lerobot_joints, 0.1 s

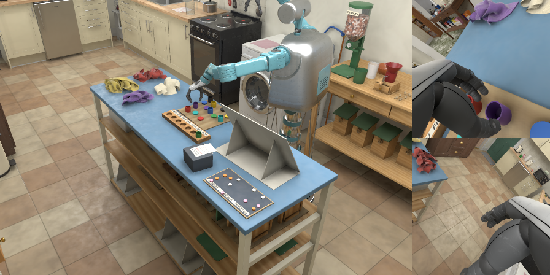R joints 114 38 -55 89 75 -113 44, 489 -230 488, 0 0 -100, 100 0 0, 96, tips 15 -12 123, 21 106 124, 4 106 125. L joints 87 66 -104 107 42 -74 99, 493 411 65, 0 0 -100, -71 -71 0, 42, tips 15 -18 124, 24 -76 125, 6 -75 125. Torso joints 368. Base. Camera -790 1971 1090, 51 -67 -55, -79 -61 0
{"right_j1.pos": 114.0, "right_j2.pos": 37.8, "right_j3.pos": -54.8, "right_j4.pos": 89.5, "right_j5.pos": 74.7, "right_j6.pos": -113.2, "right_j7.pos": 44.3, "right_grip.pos": 100, "right_thumb_x.pos": 15.0, "right_thumb_y.pos": -12.0, "right_thumb_z.pos": 123.1, "right_index_x.pos": 21.2, "right_index_y.pos": 105.6, "right_index_z.pos": 124.3, "right_middle_x.pos": 4.0, "right_middle_y.pos": 106.3, "right_middle_z.pos": 125.3, "left_j1.pos": 87.5, "left_j2.pos": 66.0, "left_j3.pos": -103.7, "left_j4.pos": 106.7, "left_j5.pos": 42.3, "left_j6.pos": -73.8, "left_j7.pos": 99.3, "left_grip.pos": 44, "left_thumb_x.pos": 15.4, "left_thumb_y.pos": -18.1, "left_thumb_z.pos": 124.2, "left_index_x.pos": 23.6, "left_index_y.pos": -75.6, "left_index_z.pos": 125.2, "left_middle_x.pos": 6.2, "left_middle_y.pos": -75.4, "left_middle_z.pos": 125.2, "t1.pos": 368.3, "forward.pos": 0.0, "left.pos": 0.0, "turn_left.pos": 0.0}

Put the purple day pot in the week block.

{"right_j1.pos": 114.0, "right_j2.pos": 37.7, "right_j3.pos": -54.8, "right_j4.pos": 89.5, "right_j5.pos": 74.7, "right_j6.pos": -113.2, "right_j7.pos": 44.3, "right_grip.pos": 100, "right_thumb_x.pos": 15.0, "right_thumb_y.pos": -12.0, "right_thumb_z.pos": 123.1, "right_index_x.pos": 21.2, "right_index_y.pos": 105.6, "right_index_z.pos": 124.3, "right_middle_x.pos": 4.0, "right_middle_y.pos": 106.3, "right_middle_z.pos": 125.3, "left_j1.pos": 87.1, "left_j2.pos": 66.1, "left_j3.pos": -103.7, "left_j4.pos": 106.7, "left_j5.pos": 41.9, "left_j6.pos": -73.5, "left_j7.pos": 99.6, "left_grip.pos": 44, "left_thumb_x.pos": 15.5, "left_thumb_y.pos": -18.1, "left_thumb_z.pos": 124.2, "left_index_x.pos": 23.6, "left_index_y.pos": -75.7, "left_index_z.pos": 125.2, "left_middle_x.pos": 6.2, "left_middle_y.pos": -75.9, "left_middle_z.pos": 125.2, "t1.pos": 368.3, "forward.pos": 0.0, "left.pos": 0.0, "turn_left.pos": 0.0}
